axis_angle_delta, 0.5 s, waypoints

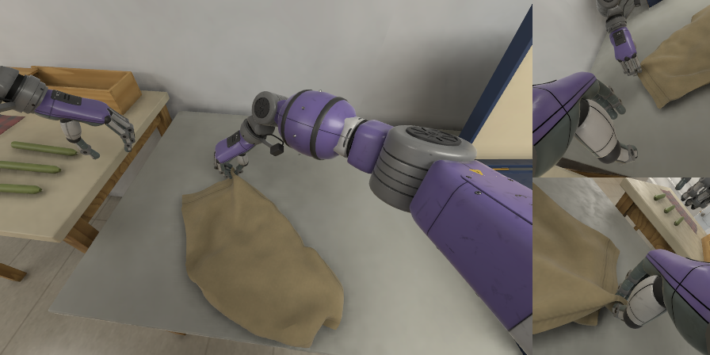R 578 90 53, 11 2 -99, -14 99 0, 2, tips 16 42 122, 20 58 124, 4 59 124, -13 56 122. L 536 345 182, 0 0 -100, -43 90 0, 50, tips 15 -14 124, 21 -79 125, 4 -79 125, -13 -79 122. Base. Head 0 50. Camera 173 0 516, 64 0 -77, 0 -100 0

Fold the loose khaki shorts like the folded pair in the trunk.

right position: -0.4 1.4 2.7; rotation: 0.79 0.59 -0.14 0.1; gripper: 0.0; thumb: 0.0 0.5 -0.2; index: 0.0 -0.4 -0.1; middle: 0.0 -0.2 -0.1; ring: 0.0 0.1 0.0
left position: 0.0 0.0 0.0; gripper: 5.0; thumb: 0.0 -0.1 0.0; index: 0.0 0.0 0.0; middle: 0.0 0.1 0.0; ring: 0.0 0.0 0.0
head: 0.0 -0.1
